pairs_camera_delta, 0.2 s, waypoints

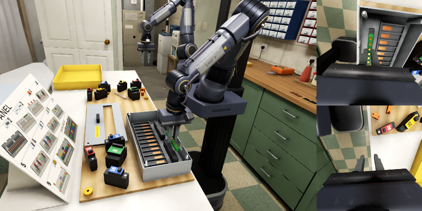R -87 -302 1349, -5 89 45, -96 7 -26, 28. L 52 123 738, -6 88 46, -95 9 -29, 11. Base. Camera 532, 6 -89 -45

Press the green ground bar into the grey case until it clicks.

R: position x=+0 y=+0 z=+1 rotation rx=+0.0 ry=-0.5 rz=-0.2 | L: position x=+1 y=+19 z=+7 rotation rx=-0.5 ry=+0.4 rz=+0.2 grip=-11 | base forward=+1 left=+0 turn_left=+0.0
